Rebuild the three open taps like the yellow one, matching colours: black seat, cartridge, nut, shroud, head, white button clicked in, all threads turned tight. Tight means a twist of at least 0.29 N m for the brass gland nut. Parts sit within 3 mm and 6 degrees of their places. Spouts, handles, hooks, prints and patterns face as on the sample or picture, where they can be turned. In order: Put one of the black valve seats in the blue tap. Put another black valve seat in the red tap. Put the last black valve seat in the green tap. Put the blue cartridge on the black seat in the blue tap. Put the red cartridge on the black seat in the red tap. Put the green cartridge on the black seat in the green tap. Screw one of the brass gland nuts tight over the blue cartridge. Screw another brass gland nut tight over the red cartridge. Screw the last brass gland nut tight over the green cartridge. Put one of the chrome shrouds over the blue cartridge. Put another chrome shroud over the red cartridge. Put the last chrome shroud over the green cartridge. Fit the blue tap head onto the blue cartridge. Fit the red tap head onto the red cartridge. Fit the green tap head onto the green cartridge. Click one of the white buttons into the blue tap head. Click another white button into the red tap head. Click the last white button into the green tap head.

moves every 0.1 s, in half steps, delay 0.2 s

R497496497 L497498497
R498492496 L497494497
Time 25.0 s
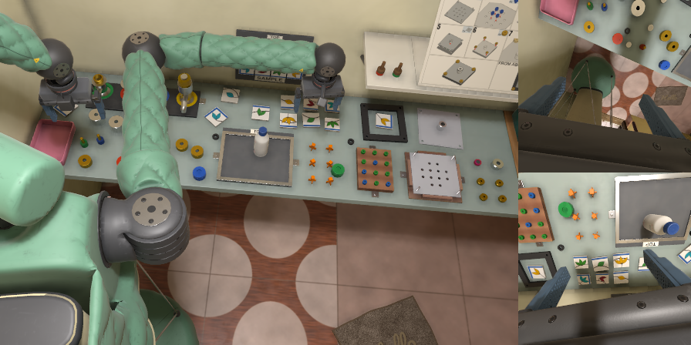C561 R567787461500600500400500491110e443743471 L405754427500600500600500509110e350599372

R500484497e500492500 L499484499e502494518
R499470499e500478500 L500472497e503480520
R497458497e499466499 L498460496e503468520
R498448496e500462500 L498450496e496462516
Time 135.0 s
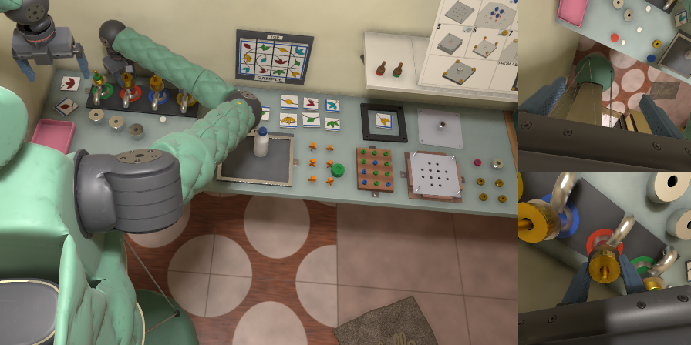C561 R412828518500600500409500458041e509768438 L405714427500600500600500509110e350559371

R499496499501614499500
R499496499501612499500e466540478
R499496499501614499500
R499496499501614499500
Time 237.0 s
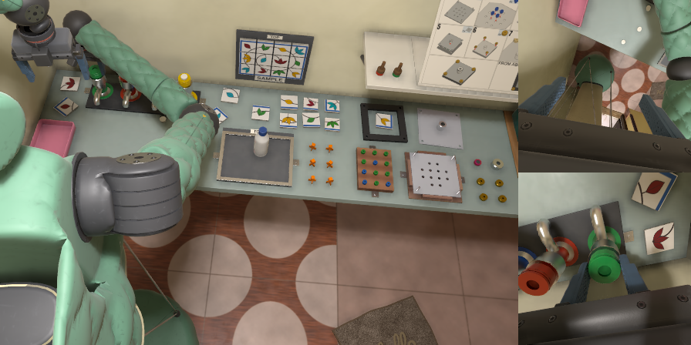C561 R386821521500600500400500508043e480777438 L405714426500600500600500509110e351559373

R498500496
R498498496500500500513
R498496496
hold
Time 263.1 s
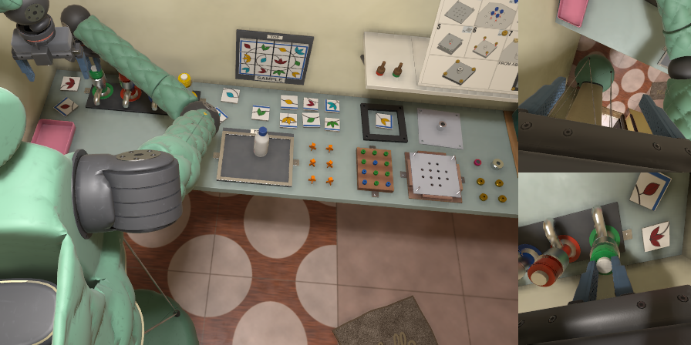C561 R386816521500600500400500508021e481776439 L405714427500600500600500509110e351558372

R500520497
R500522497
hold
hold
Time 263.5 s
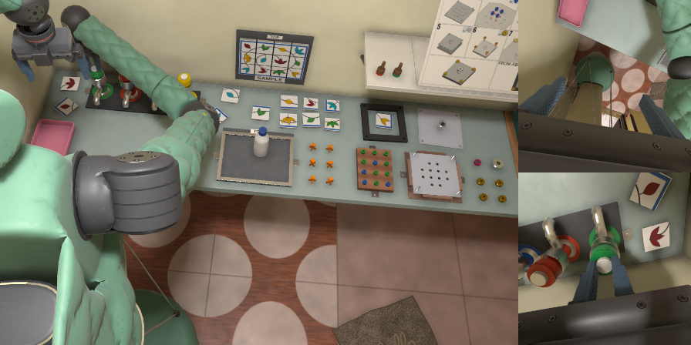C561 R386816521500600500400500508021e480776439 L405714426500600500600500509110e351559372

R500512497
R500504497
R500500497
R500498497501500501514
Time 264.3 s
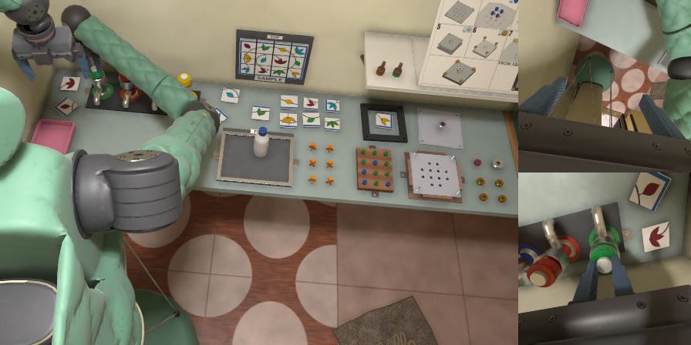C561 R386816521500600500400500508031e481777439 L405714427500600500600500509110e351559372

R497482494
R497468489500500500503
R495456468
R495450442500500500520
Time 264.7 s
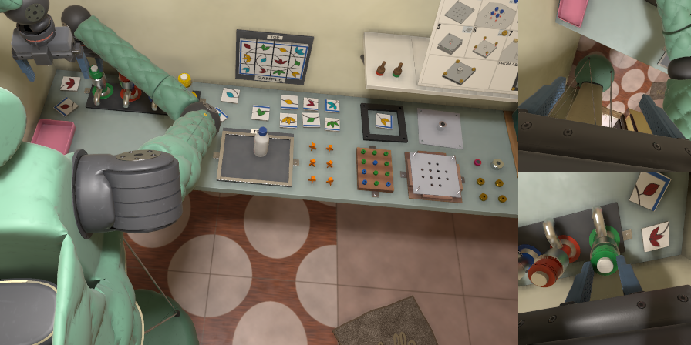C561 R386815520500600500400500508038e481776439 L405714427500600500600500509110e351558372

R491446420e520504494
R491446411499500499512e536482509
R491450414e546460524
R493460429e543450530
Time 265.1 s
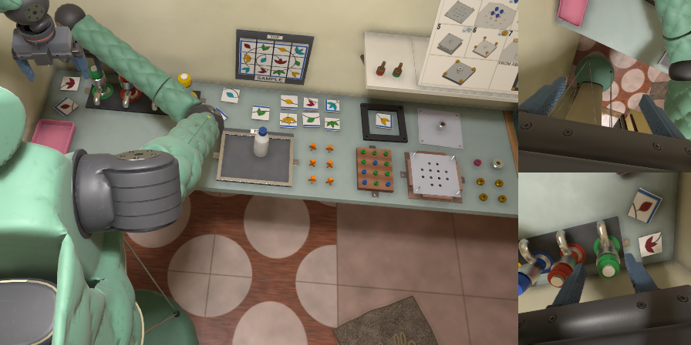C561 R385803505500600500400500508070e487776438 L405714427500600500600500509110e351559371

R495472448e532460525
R496482466e517474517
R497490480e504488510
R497494492500500500500
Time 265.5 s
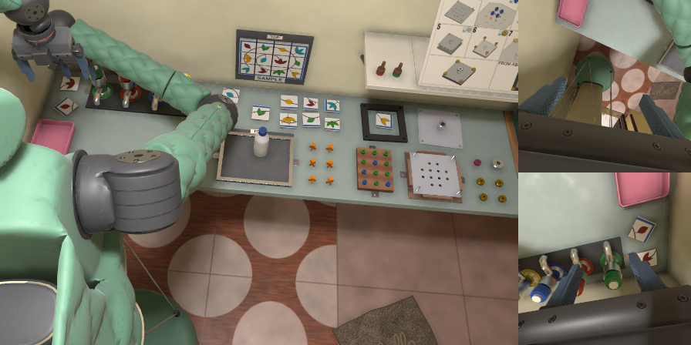C561 R384798495500600500400500508070e495769442 L405714427500600500600500509110e351559372

hold
hold
hold
hold
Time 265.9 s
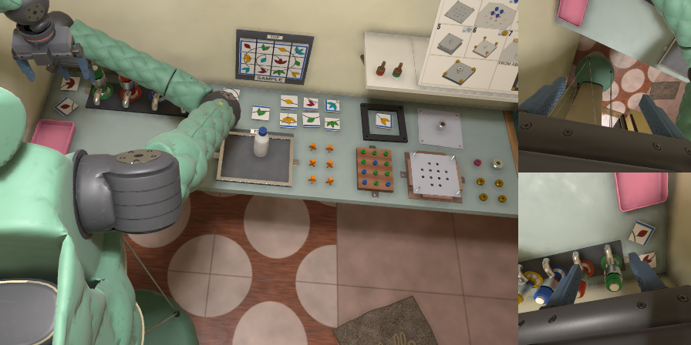C561 R384797493500600500400500508070e496768442 L405714427500600500600500509110e350559372

hold
hold
hold
hold
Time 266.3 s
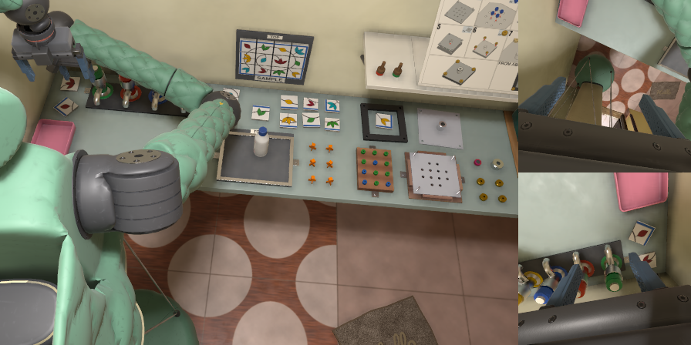C561 R384797493500600500400500508070e496768442 L405714427500600500600500509110e351559372

hold
hold
hold
hold
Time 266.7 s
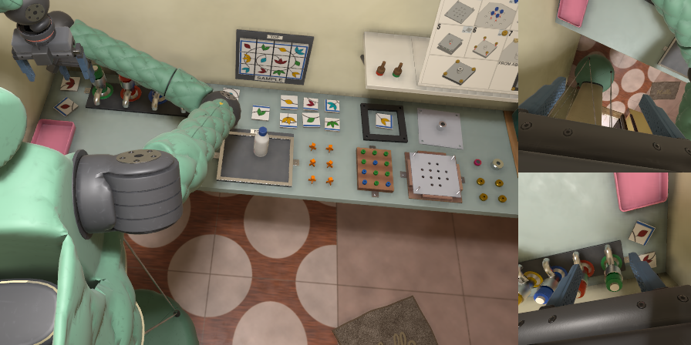C561 R384797493500600500400500508070e496768442 L405714427500600500600500509110e351559372

done
